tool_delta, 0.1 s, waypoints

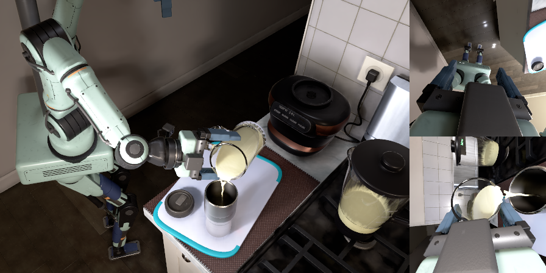R 70 637 546, 95 26 20, -17 91 -37, 88. L -116 515 1030, 0 100 0, 32 0 -95, 94. Camera 868, 1 72 69, 100 -2 0

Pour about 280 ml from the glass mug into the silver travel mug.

R503497499508501508490 L499499500500500500500
